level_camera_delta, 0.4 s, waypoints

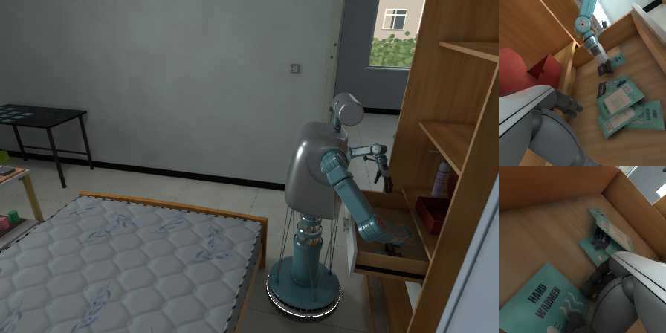R 731 1121 1288, -1 100 -8, 14 8 99, 19, tips 16 19 106, 18 64 108, 6 44 74. L 792 917 1645, 0 100 0, -26 0 97, 96, tips 15 12 123, 21 -106 124, 4 -106 125. Base. Camera 1118, 1 44 90, 100 -1 0

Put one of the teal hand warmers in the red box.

R499500495500500500497t500500500i500492500m500500499 L500500500 B500500500
